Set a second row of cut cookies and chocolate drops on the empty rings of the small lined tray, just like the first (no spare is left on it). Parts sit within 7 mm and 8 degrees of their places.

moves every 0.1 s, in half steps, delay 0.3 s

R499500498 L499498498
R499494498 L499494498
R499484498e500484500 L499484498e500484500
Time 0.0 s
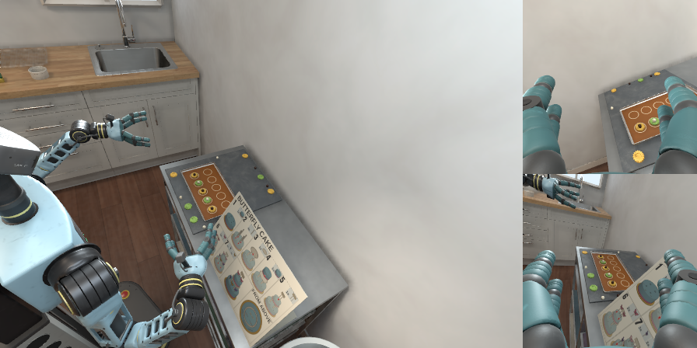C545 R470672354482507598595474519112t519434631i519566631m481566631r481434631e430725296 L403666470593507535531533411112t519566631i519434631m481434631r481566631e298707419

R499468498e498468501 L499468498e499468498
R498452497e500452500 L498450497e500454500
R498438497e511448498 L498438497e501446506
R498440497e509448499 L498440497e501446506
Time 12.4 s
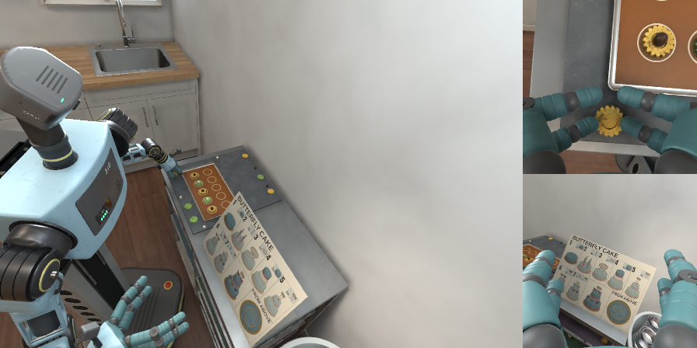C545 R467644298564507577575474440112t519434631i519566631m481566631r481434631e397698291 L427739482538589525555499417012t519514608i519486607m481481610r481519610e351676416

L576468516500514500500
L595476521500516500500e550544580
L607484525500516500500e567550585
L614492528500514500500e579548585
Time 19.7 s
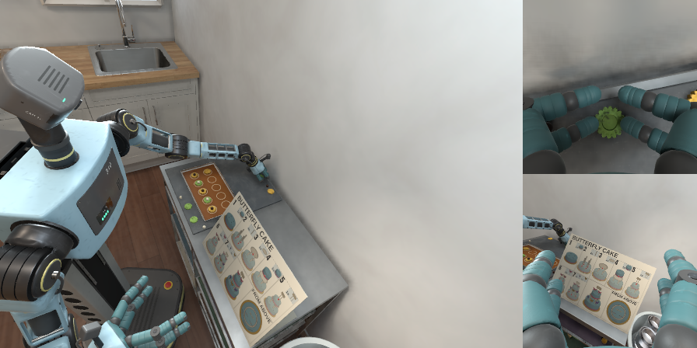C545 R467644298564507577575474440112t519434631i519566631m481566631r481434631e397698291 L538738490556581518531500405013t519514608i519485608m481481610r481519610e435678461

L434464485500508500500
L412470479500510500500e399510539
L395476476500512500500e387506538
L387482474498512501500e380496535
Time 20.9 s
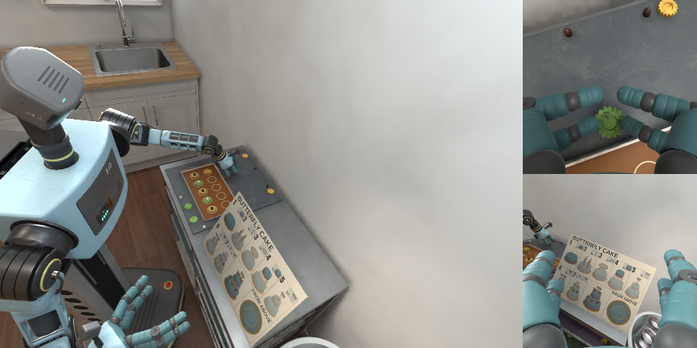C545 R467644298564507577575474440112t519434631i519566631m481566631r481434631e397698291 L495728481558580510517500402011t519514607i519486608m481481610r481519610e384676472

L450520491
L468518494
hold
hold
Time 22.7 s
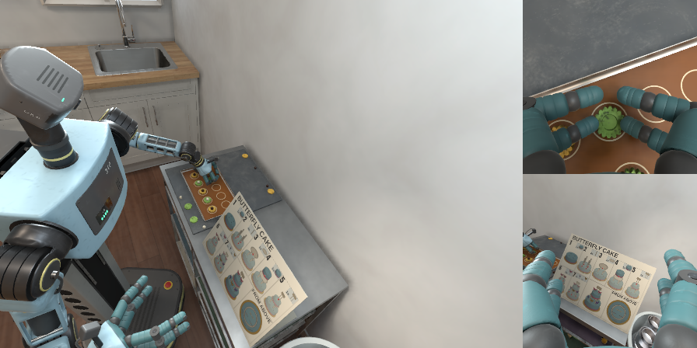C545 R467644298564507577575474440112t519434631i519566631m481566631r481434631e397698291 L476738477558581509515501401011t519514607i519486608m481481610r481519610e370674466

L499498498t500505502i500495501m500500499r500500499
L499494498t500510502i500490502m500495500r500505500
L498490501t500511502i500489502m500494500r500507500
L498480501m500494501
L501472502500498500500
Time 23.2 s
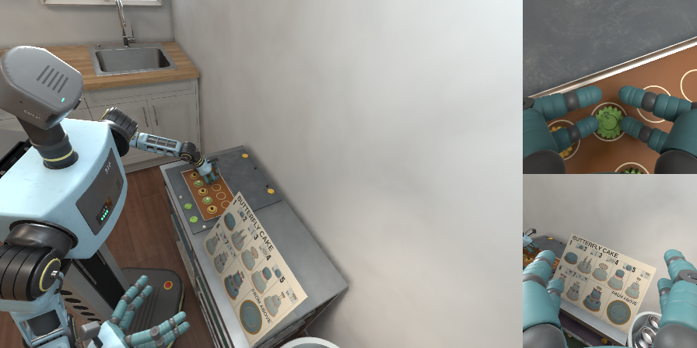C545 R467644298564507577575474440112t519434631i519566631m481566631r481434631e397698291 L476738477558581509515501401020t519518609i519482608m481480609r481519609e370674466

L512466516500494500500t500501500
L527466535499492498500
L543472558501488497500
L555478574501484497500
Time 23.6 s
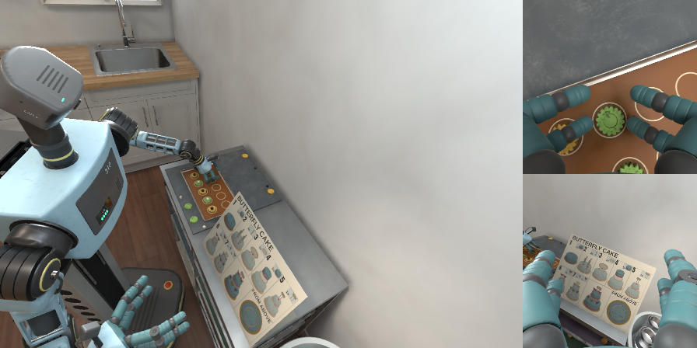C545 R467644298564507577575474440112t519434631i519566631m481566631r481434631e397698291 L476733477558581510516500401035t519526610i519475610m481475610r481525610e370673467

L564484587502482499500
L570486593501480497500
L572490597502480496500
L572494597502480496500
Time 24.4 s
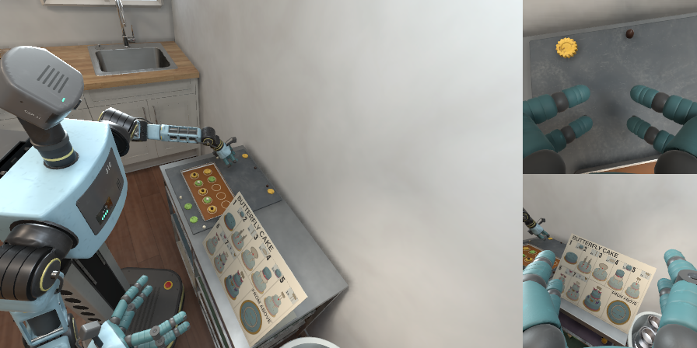C545 R467644298564507577575474440112t519434631i519566631m481566631r481434631e397698291 L499728507557579522536500407035t519526610i519475610m481474610r481526610e394674476

L559518579503486498500e600496487
L544520560503488498500
L529518539
L515516521502494499500
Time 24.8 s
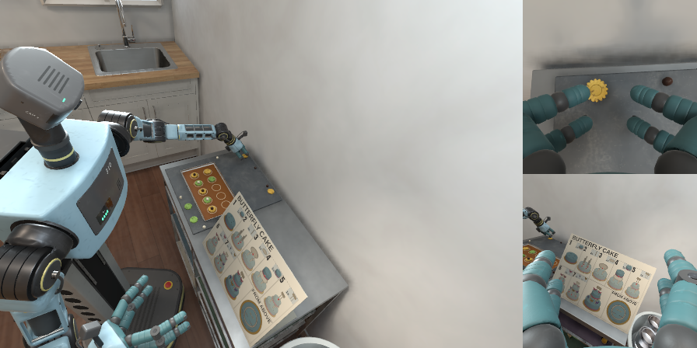C545 R467644298564507577575474440112t519434631i519566631m481566631r481434631e397698291 L511731524555579528546500411035t519526610i519475610m481474610r481526610e413674476

L508510509
hold
hold
hold
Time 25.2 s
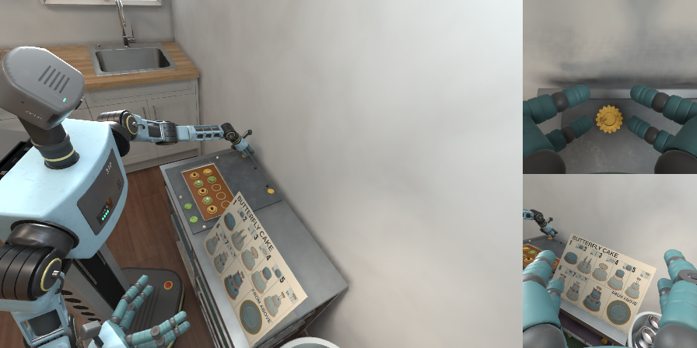C545 R467644298564507577575474440112t519434631i519566631m481566631r481434631e397698291 L516734530554578531549500413035t519526610i519475610m481474610r481526610e422673474

hold
hold
hold
L496496498
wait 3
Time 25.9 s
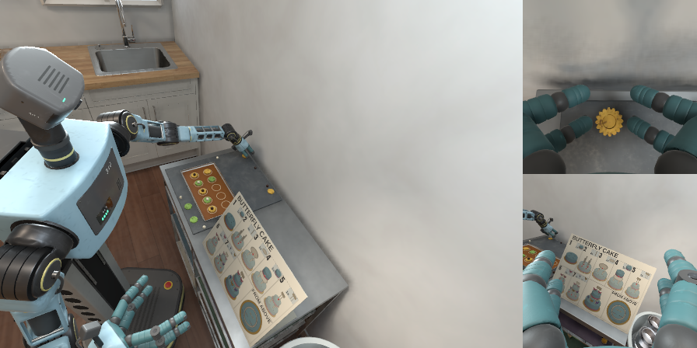C545 R467644298564507577575474440112t519434631i519566631m481566631r481434631e397698291 L516734530554578531549501413035t519526610i519475610m481474610r481526610e423673473

L496510498
L496520498499500498500
L496522498
L499516498
hold
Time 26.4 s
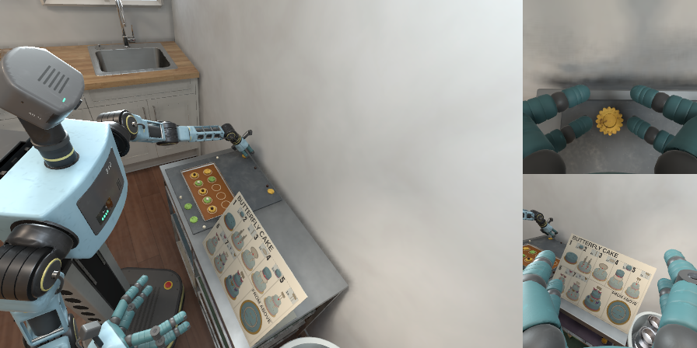C545 R467644298564507577575474440112t519434631i519566631m481566631r481434631e397698291 L515735530554578531549501413035t519526610i519475610m481474610r481526610e423674473

hold
hold
hold
L498500501t500489499i500511499m500510499r500489499
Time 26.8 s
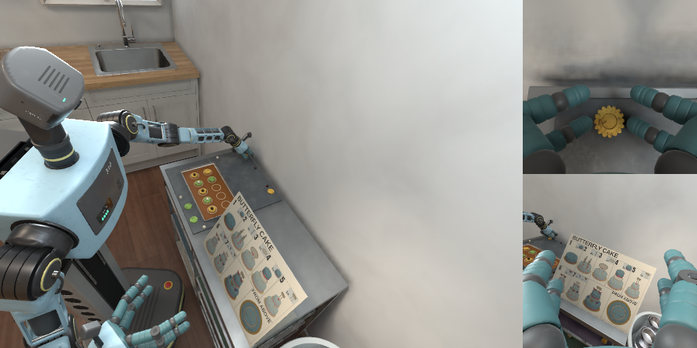C545 R467644298564507577575474440112t519434631i519566631m481566631r481434631e397698291 L515738530555578531549500413035t519526610i519475610m481474610r481526610e424674472

hold
L500500500t500494499i500508499m500509499r500492499
Lt500496500i500505500m500506499
L499500498t500499499i500501499m500503498r500497498
Lt500498499i500501499m500504497r500496497
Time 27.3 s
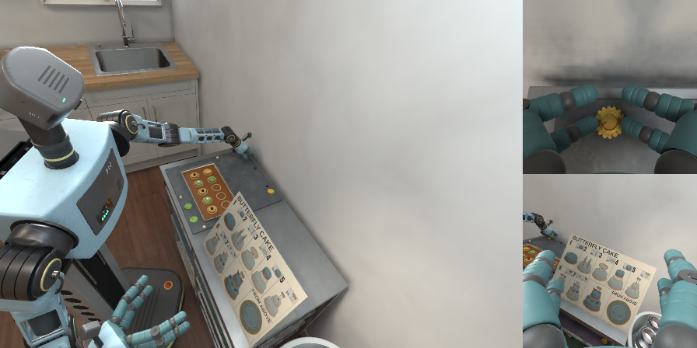C545 R467644298564507577575474440112t519434631i519566631m481566631r481434631e397698291 L515738530555578531549500413016t519516609i519484609m481481610r481519610e424674472

L499498498
L499492498
L499484498i500500499
L496474498
L488466484500502500500
L480462463500506500500
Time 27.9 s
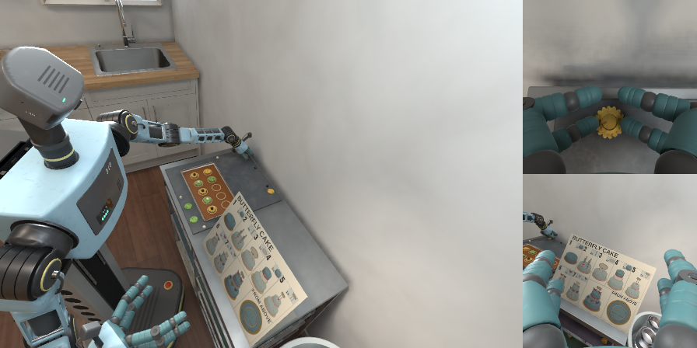C545 R467644298564507577575474440112t519434631i519566631m481566631r481434631e397698291 L516738530555578531549500413013t519514608i519485608m481481610r481519610e424674473

L468464437500510500500e423510513
L459468419500512500500
L452476405500514500500
L450480397499516498500
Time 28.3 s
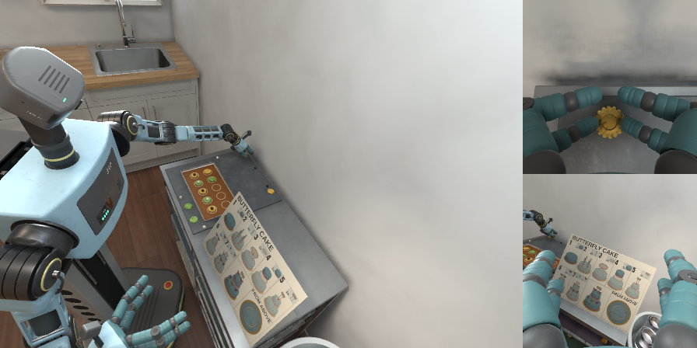C545 R467644298564507577575474440112t519434631i519566631m481566631r481434631e397698291 L514732526555578530548500412013t519514608i519485607m481481610r481519610e415674475

L448486393499518498500
L447490392498518501500e421504490
L447496392498520501500e427506484
L445498393498520501500e431506480
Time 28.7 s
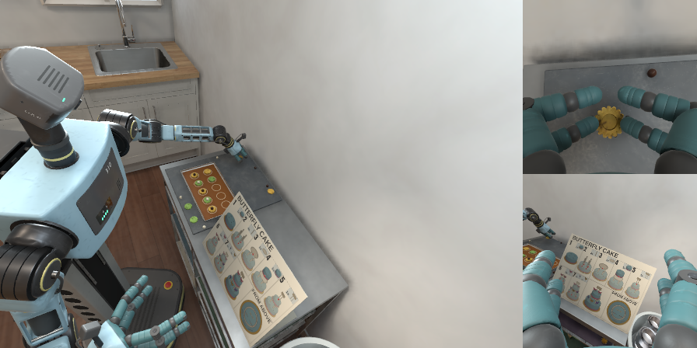C545 R467644298564507577575474440112t519434631i519566631m481566631r481434631e397698291 L506728510558577526540500408013t519514608i519485607m481481610r481519610e398675476

L445502393499522498500
L445504393500522500500
L447510392500524500500
L450514397498524501500
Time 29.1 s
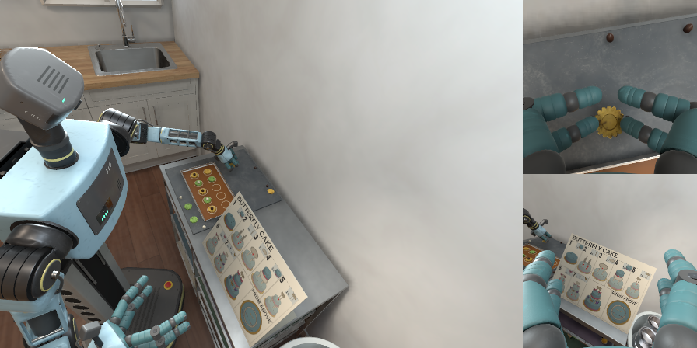C545 R467644298564507577575474440112t519434631i519566631m481566631r481434631e397698291 L496727491560578519529500404013t519514608i519485607m481481610r481519610e386676473

L457518412497522499500
L467520431498518501500
L478518453498512501500
L485516472500508500500
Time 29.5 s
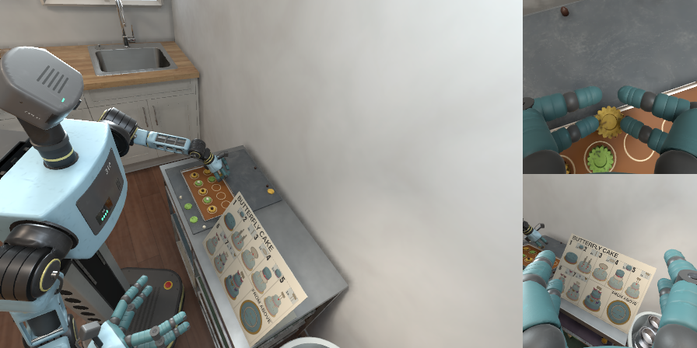C545 R467644298564507577575474440112t519434631i519566631m481566631r481434631e397698291 L487729472562578510516501401013t519514608i519485607m481481610r481519610e376675469

L492510486
hold
L499500498
L499500498
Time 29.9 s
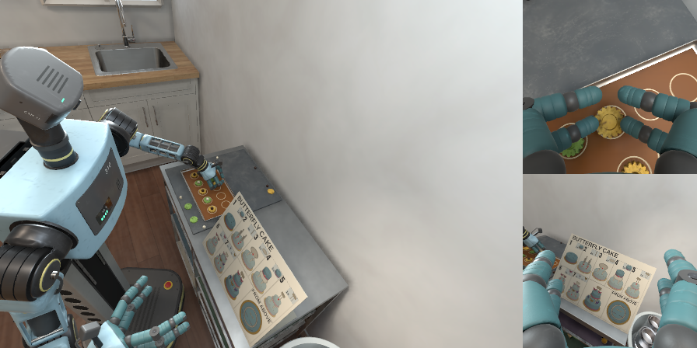C545 R467644298564507577575474440112t519434631i519566631m481566631r481434631e397698291 L483733464563578506508500400013t519514608i519485607m481481610r481519610e374675467

hold
L499502498
L500512500498502501500
L500524500498504501500
L500526500
L498518501
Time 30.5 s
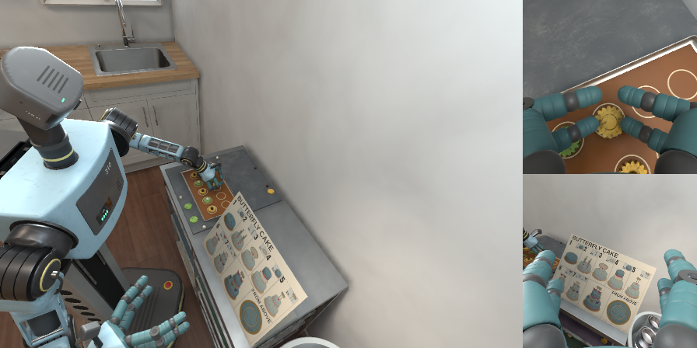C545 R467644298564507577575474440112t519434631i519566631m481566631r481434631e397698291 L483733463563578505508500400013t519514608i519485607m481481610r481519610e374676467

L498508501
hold
L499500498
hold
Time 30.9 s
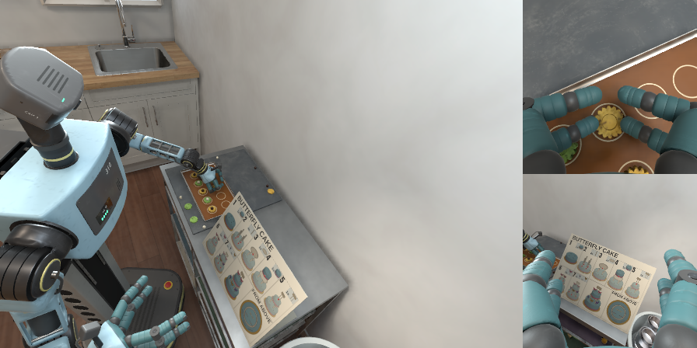C545 R467644298564507577575474440112t519434631i519566631m481566631r481434631e397698291 L483737464563578504506500400013t519514608i519485607m481481610r481519610e375676468

hold
hold
hold
L500500500
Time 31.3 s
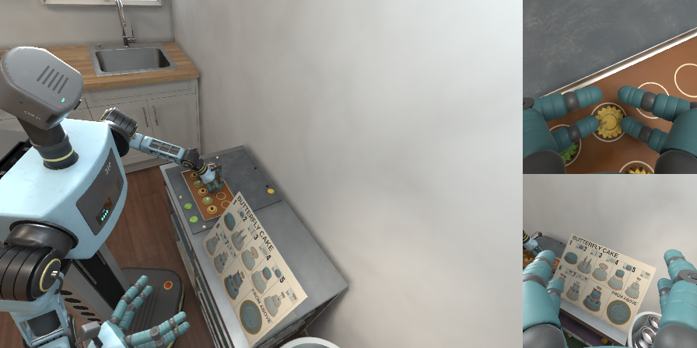C545 R467644298564507577575474440112t519434631i519566631m481566631r481434631e397698291 L483738463563578504506500400013t519514608i519485607m481481610r481519610e375676467

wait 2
Lt500501500i500499501
L500498500t500505501i500495502m500499499r500501499
L500494500t500510501i500491502m500495500r500505500
L500490500t500510501i500490502m500493500r500507500
L498480501r500506501
L496472498t500503501
L485466483500504500500
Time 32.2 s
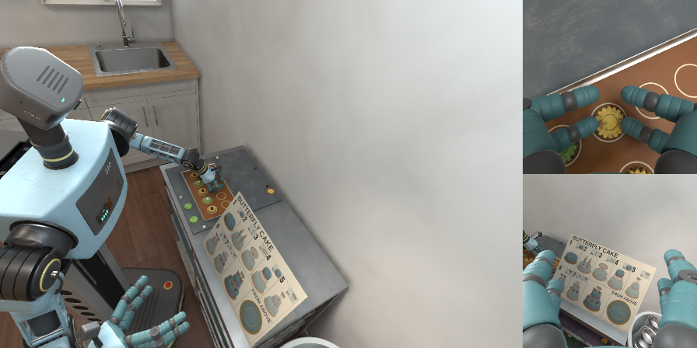C545 R467644298564507577575474440112t519434631i519566631m481566631r481434631e397698291 L483737464563578503506500400025t519521609i519480609m481479609r481521609e375676468

L475464464501510497500
L460468440500518496500
L449476421500524496500e451476486
L434488409500528496500e436484462
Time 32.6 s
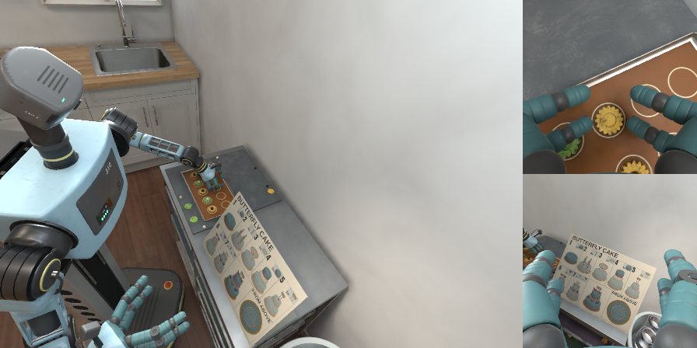C545 R467644298564507577575474440112t519434631i519566631m481566631r481434631e397698291 L482732462563578503505500400035t519526610i519475610m481475610r481525610e372673468

L426498407500530496500e426490438
L417506408498530497500e421488422
L416512414498530497500e426478423
L428518429498526497500e441474440
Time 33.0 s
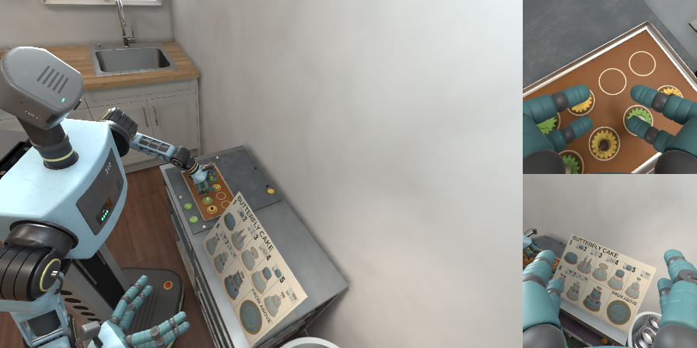C545 R467644298564507577575474440112t519434631i519566631m481566631r481434631e397698291 L472728448564576494490500400035t519526610i519475610m481475610r481526610e361670462

L445522445499522498500e462478462
L464522466499518498500e480486479
L477520479e491494489
L489512490500506500500e497498495
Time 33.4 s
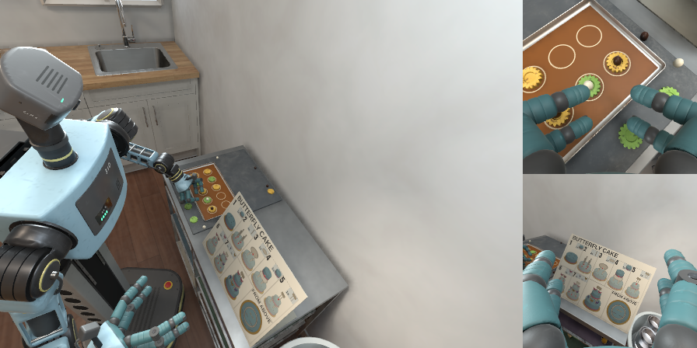C545 R467644297564507577575474440112t519434631i519566631m481566631r481434631e397698291 L458731433564575482473500404035t519526610i519475610m481475610r481526610e350667451

hold
hold
hold
hold
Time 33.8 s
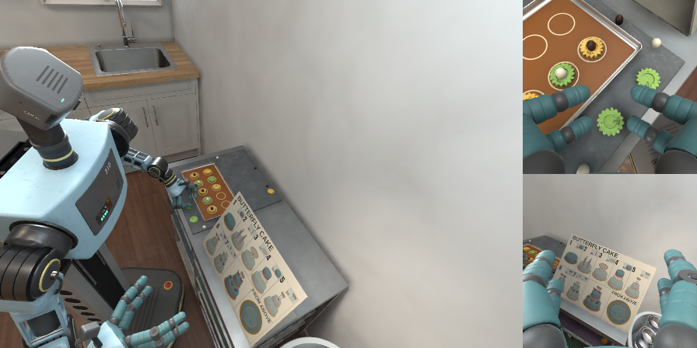C545 R467644298564507577575474440112t519434631i519566631m481566631r481434631e397698291 L454734429563574478467500406035t519526610i519475610m481475610r481526610e348666449

hold
L501502502
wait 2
L500500500
hold
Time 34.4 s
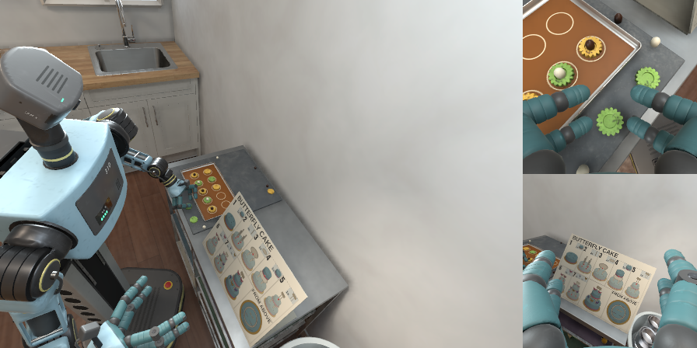C545 R467644298564507577575474440112t519434631i519566631m481566631r481434631e397698291 L454734430563574478467500406035t519526610i519475610m481475610r481526610e349666449

hold
L499510498e501506494
L499520498e502512487
L499524498e501514483
L499518498e501512483
L500510500497500499500e500508488
L500504500e500504493
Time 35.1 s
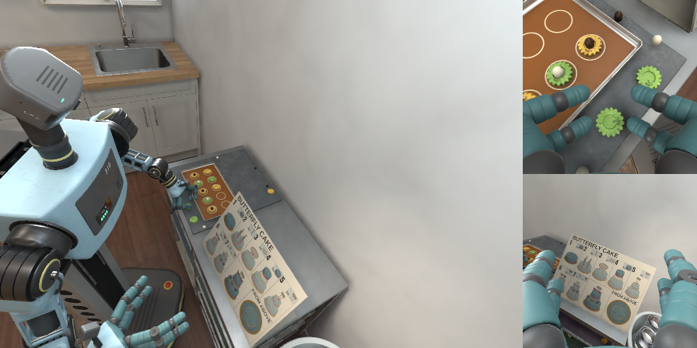C545 R467644298564507577575474440112t519434631i519566631m481566631r481434631e397698291 L454736429563574478467500406035t519526610i519475610m481475610r481526610e349667448

Le501500497
hold
hold
Lt500495499i500505499m500505499r500495499
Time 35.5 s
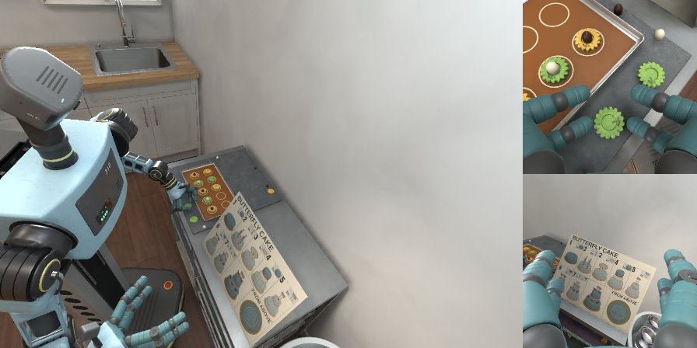C545 R467644297564507577575474440112t519434631i519566631m481566631r481434631e397698291 L454738429563574477467499406035t519526610i519475610m481475610r481526610e349668446

L498502501t500489499i500511499m500511499r500489499
Li500511499m500511499
Li500505500m500505500r500495500
Lt500500499i500500499m500501499r500499499
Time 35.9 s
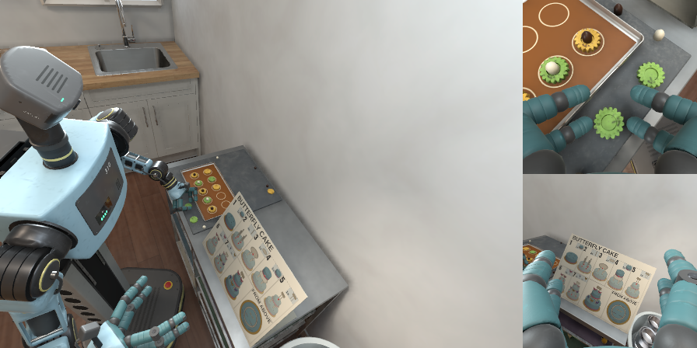C545 R467644298564507577575474440112t519434631i519566631m481566631r481434631e397698291 L454738429563574477467499406031t519523610i519477609m481477609r481524610e349668446

Lt500499498i500501498m500504497r500496497
L500500500t500499499i500502498
L500494500i500502499
L500484500
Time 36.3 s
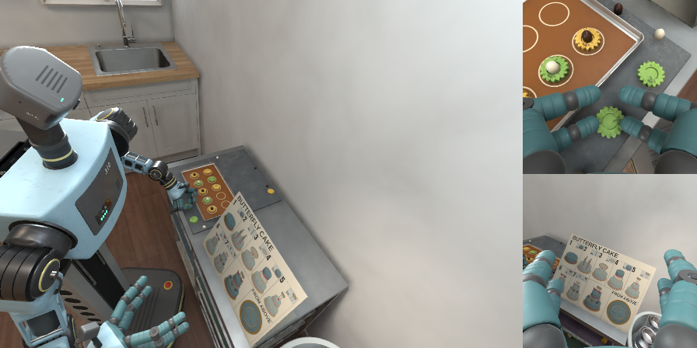C545 R467644297564507577575474440112t519434631i519566631m481566631r481434631e397698291 L454738429563574477467499406016t519516609i519484609m481481610r481519610e349668446

L503476501
L514466508500498500500
L532462518500494500500
L557464531502490499500
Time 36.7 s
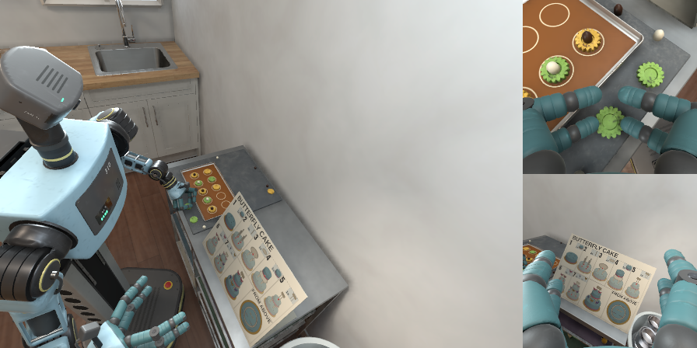C545 R467644298564507577575474440112t519434631i519566631m481566631r481434631e397698291 L454737429563574477467499406013t519515608i519485607m481481609r481519610e348667446

L576470542500486500500
L588478551500486500500
L596488556500486500500
L600498558500488500500
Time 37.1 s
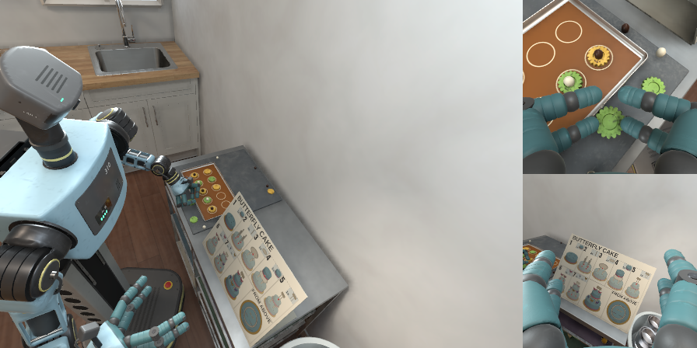C545 R467644297564507577575474440112t519434631i519566631m481566631r481434631e397698291 L461730433564574480471499404013t519515608i519486607m481481609r481519610e353673446

L598506555500488500500
L583512547e581542516
L564518535502494499500e562530509
L541518524502496499500e540520503
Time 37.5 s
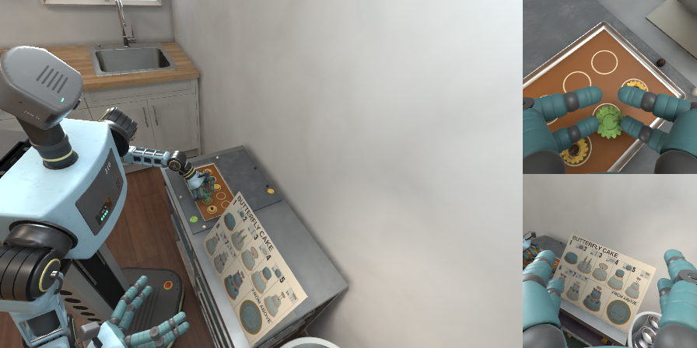C545 R467644298564507577575474440112t519434631i519566631m481566631r481434631e397698291 L478729443565574485478499402013t519515608i519486607m481481609r481519610e368684451

L522516512
L509510506
hold
hold
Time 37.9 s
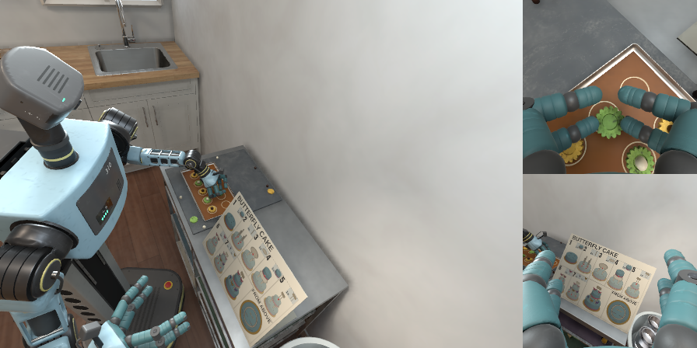C545 R467644298564507577575474440112t519434631i519566631m481566631r481434631e397698291 L490732449566574487482499402013t519515608i519486607m481481609r481519610e377688453

hold
hold
hold
L497500499
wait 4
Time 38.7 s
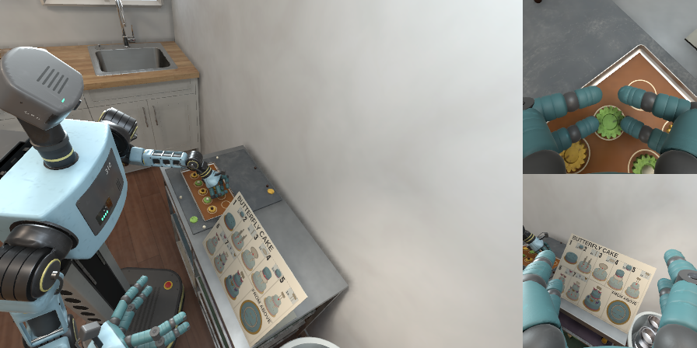C545 R467644298564507577575474440112t519434631i519566631m481566631r481434631e397698291 L490733449566574487482499402013t519515608i519486607m481481609r481519610e378688453

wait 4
L497512499502502499500
L497524499503504501500
L497526499
L498518501
hold
hold
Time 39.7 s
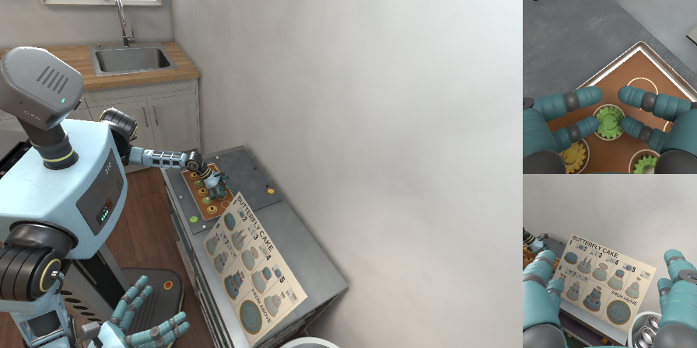C545 R467644298564507577575474440112t519434631i519566631m481566631r481434631e397698291 L490736449566574487481500402013t519515608i519486607m481481609r481519610e378688453

hold
hold
hold
hold
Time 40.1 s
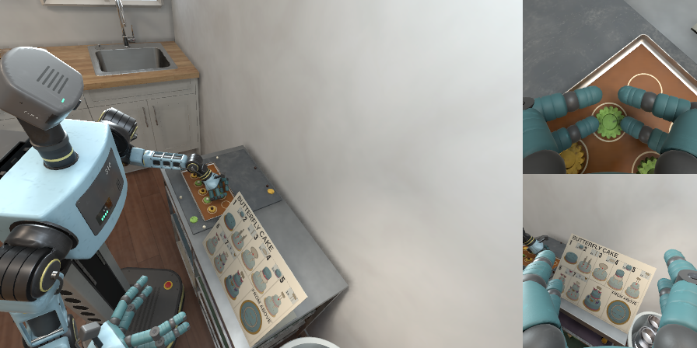C545 R467644298564507577575474440112t519434631i519566631m481566631r481434631e397698291 L490737449565575487480500402013t519515608i519486607m481481609r481519609e378688453

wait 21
L500498500t500503501i500497501m500502499r500498499
L500494500t500507501i500493502m500497500r500503500
L500490500t500510502i500490503m500494501r500506501
L499480498t500508501i500491502m500493501r500507501
L502472499
L518466506
L540466511m500499500r500501500
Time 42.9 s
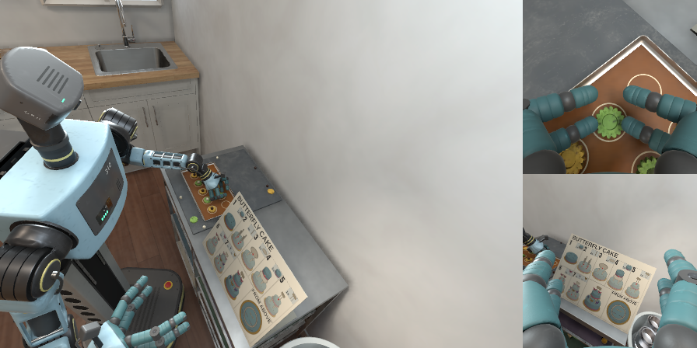C545 R467644298564507577575474440112t519434631i519566631m481566631r481434631e397698291 L490736449565575487480500402028t519522610i519479609m481478610r481522610e378688453

L567472517
L587478519e587516514
L602484524499498498500e601514510
L607486525e607510506
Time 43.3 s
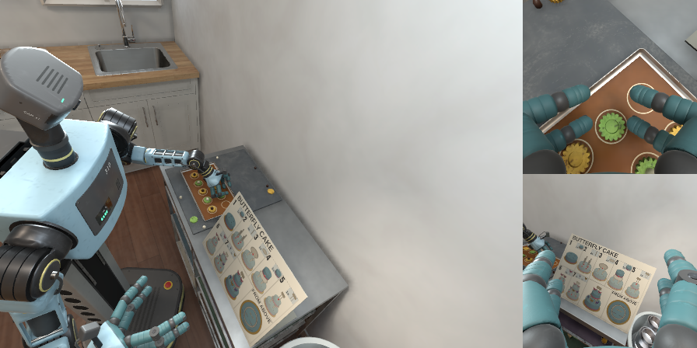C545 R467644298564507577575474440112t519434631i519566631m481566631r481434631e397698291 L494731450565575487480500402035t519525610i519475610m481474610r481526610e384689456

L610492526500498500500e612502506
L611494527e615496499
L613500526502498499500
L613504526502496499500
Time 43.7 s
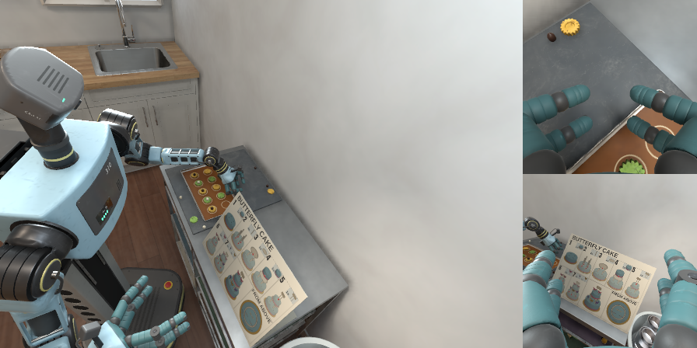C545 R467644298564507577575474440112t519434631i519566631m481566631r481434631e397698291 L513728455566574487481500402035t519525610i519475610m481474610r481526610e403691457

L610510526
L607514525
L591518521501496497500
L569520516
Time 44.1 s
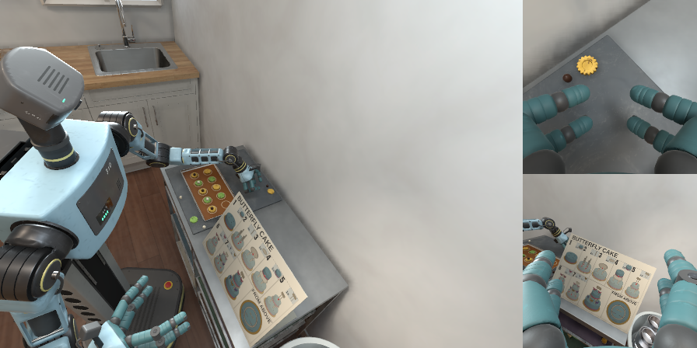C545 R467644298564507577575474440112t519434631i519566631m481566631r481434631e397698291 L533729460565575488482500402035t519525610i519475610m481474610r481526610e424687456

L543518509
L524516504
L510510501
hold
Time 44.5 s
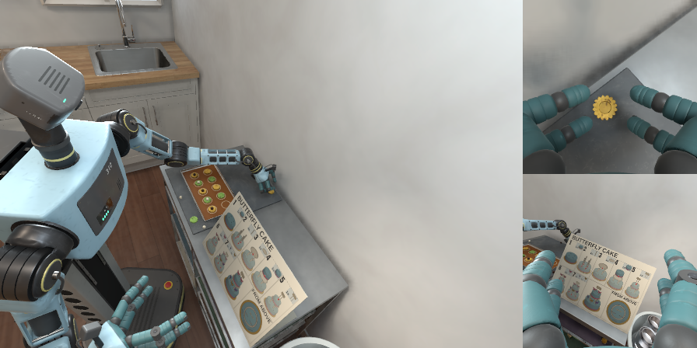C545 R467644298564507577575474440112t519434631i519566631m481566631r481434631e397698291 L549732463566574489484500401035t519525610i519475610m481474610r481526610e439681453

hold
hold
L497510499
L497520499498500501500
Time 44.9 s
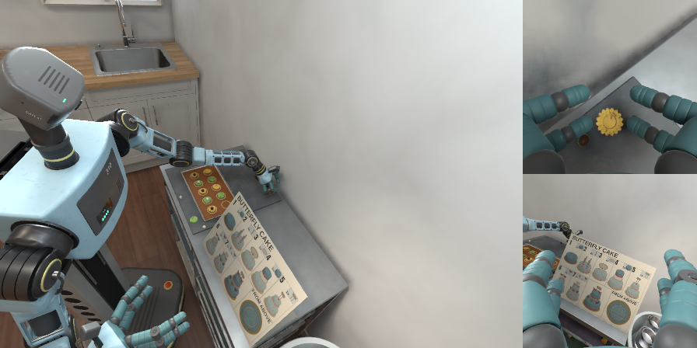C545 R467644298564507577575474440112t519434631i519566631m481566631r481434631e397698291 L551734464566574490484500401035t519525610i519475610m481474610r481526610e441680452

L497524499
L497518499
hold
L498502501
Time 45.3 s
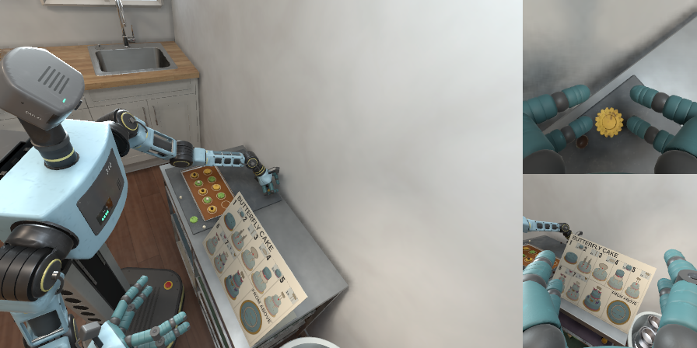C545 R467644298564507577575474440112t519434631i519566631m481566631r481434631e397698291 L551737463566574489484500401035t519525610i519475610m481474610r481526610e442679451

hold
hold
hold
L499498498t500495499i500505499m500504499r500495499
